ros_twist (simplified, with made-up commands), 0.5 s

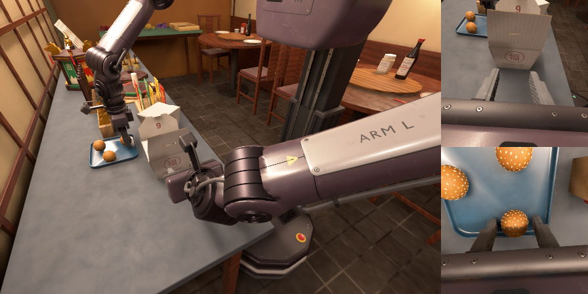R 557 -283 787, 0 -1 -100, 0 -100 1, 55. L 453 84 896, 0 -88 -47, -100 0 0, 46. Base. Camera 544 431 1237, -39 -69 -61, -88 48 2

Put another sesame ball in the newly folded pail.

right_twist: {linear: {x: -0.001, y: 0.000, z: 0.000}, angular: {x: 0.00, y: 0.00, z: 0.00}}
right_gripper: {position: 0.047}
left_twist: {linear: {x: 0.000, y: 0.000, z: 0.000}, angular: {x: 0.00, y: 0.00, z: 0.00}}
left_gripper: {position: 0.046}
cmd_vel: {linear: {x: 0.000, y: 0.000}, angular: {z: 0.000}}
